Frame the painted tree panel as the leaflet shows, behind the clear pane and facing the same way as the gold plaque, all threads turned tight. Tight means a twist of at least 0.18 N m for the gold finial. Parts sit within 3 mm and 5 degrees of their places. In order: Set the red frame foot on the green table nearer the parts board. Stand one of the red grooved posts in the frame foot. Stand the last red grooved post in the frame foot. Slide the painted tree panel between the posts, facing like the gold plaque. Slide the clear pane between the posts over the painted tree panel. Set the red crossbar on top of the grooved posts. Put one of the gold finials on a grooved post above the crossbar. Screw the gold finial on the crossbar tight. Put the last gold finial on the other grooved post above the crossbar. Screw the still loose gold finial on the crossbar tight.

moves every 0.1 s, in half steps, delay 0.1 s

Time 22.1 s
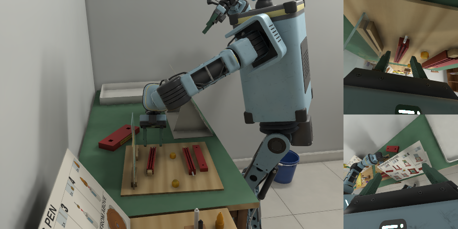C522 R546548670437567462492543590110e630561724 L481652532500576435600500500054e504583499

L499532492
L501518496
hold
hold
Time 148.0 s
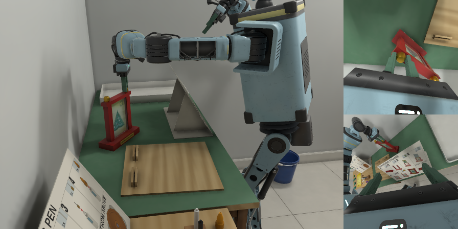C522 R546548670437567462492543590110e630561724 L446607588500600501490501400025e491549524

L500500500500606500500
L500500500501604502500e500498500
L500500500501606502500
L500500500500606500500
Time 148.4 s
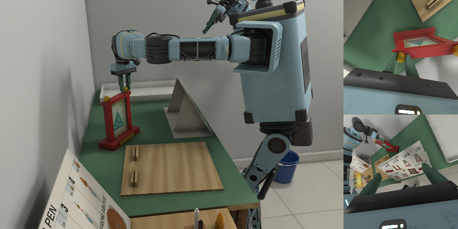C522 R546548670437567462492543590110e630561724 L447607588500600501422501437025e491549524

L500500500500604500500e500498500
L500500500501606502500
L500500500501602502500
L500500500500582500500
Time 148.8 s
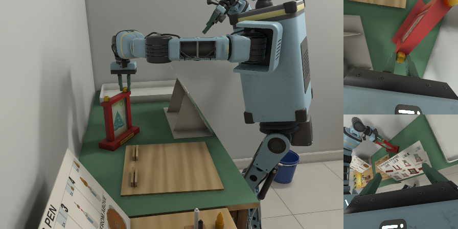C522 R546548671437567462492543590110e630561724 L447607588500600501401500512025e491549524

L498500501500564500500
L500500500500556500500e500494500
L500500500501552502500
L500500500501552502500
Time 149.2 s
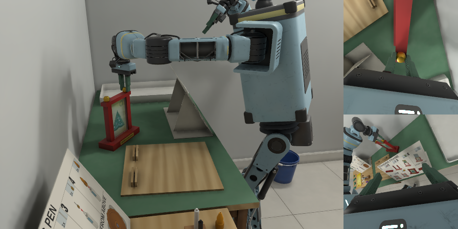C522 R546548670437567462492543590110e630561724 L447607588500600501421500561025e491549524

L498500501500552500500
L498500501500552500500
L500500500500552500500
L500500500503552501500
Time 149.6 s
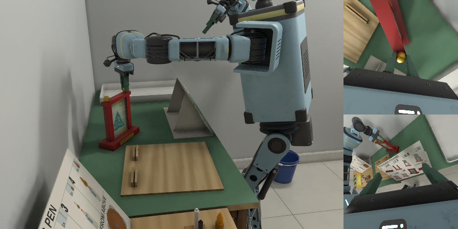C522 R546548670437567462492543590110e630561724 L446607588500600500451500587025e491550525

L500500500500498500500
hold
hold
hold
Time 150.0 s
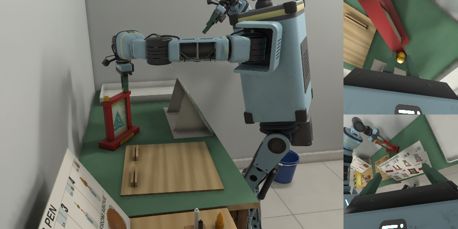C522 R546548670437567462492543590110e630561724 L446607588500600501459499591025e491550524

hold
L500502500500510500500
L500504500500522500500
L500504500500528500500
L500504500499528498500
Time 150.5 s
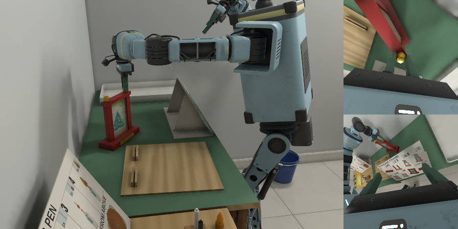C522 R546548670437567462492543590110e630561724 L446607588500600501466499594025e491551524

L500504500500528500500
L500504500500528500500
L500504500500518500500
hold
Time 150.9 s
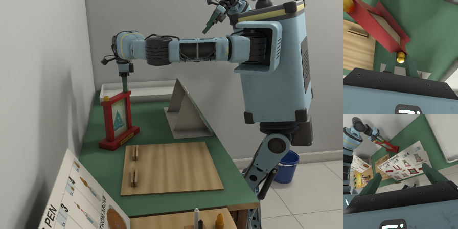C522 R546548670437567462492543590110e630561724 L446607588500600501485499599025e491551524

hold
L500506500500514500500
L500506500500526500500e500496500
L500506500500528500500
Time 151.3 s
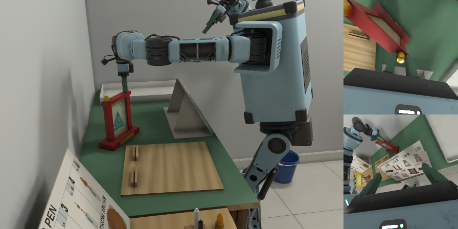C522 R546548670437567462492543590110e630561724 L446607588500600501491499600025e491551524

L500506500500526500500
L500506500500518500500
hold
hold
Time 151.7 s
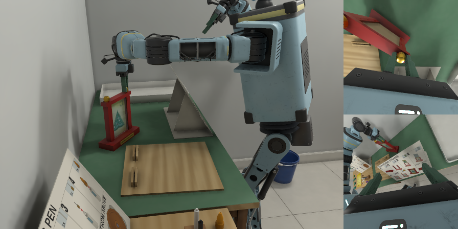C522 R546548670437567462492543590110e630561724 L447607588500600501507499600025e491550524

L500500500500500500500
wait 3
L500500500500500500521
hold
hold
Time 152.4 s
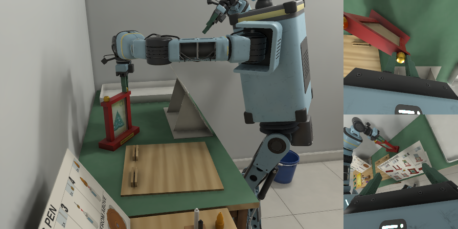C522 R546548670437567462492543590110e630561724 L447607588500600501508499600025e491550524

hold
hold
hold
hold
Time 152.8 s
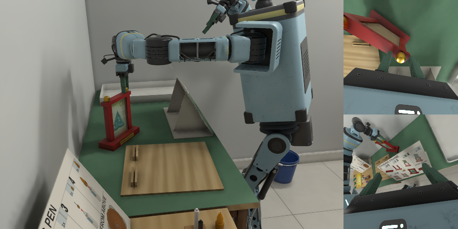C522 R546548670437567462492543590110e630561724 L447607588500600501508499600046e491550524

hold
L500482500500502500500
L499462498
L495444491499500504500
L493438477499500511500
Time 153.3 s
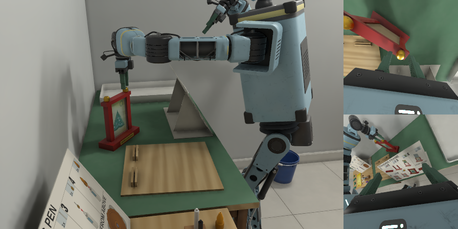C522 R546548670437567462492543590110e630561724 L446602588499600501509499600046e491549524

L484438449500500519500
L475446420499500523500
L470456405499500523500e520478412
L469464401501500523500e526482410
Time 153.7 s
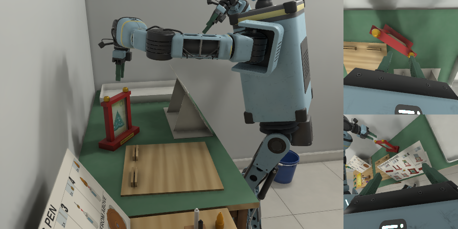C522 R546548670437567461491543590110e630561724 L442589575484599500508501600046e492543513

L469468396499498523500
L469472396499498523500
L470472398501500523500
L470474398501500523500
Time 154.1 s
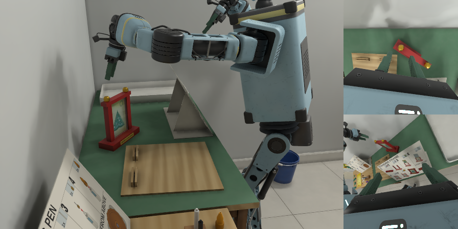C522 R546548671437567461492543590110e630561724 L435582552467594500507502600046e499541493

L472472398498500521500
L474472403498500520500
L480474423500498515500
L485478446499498511500
